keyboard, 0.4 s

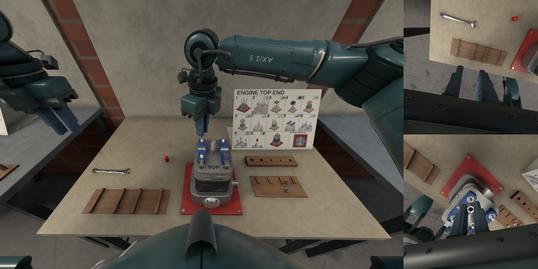R 2 256 312, 0 100 1, 60 0 80, 12. L -332 211 261, 0 100 -1, 100 0 0, 29. Base. Head 0 41. Camera 527, 0 66 75, 100 0 0

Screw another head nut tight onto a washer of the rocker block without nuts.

R> f16 x12
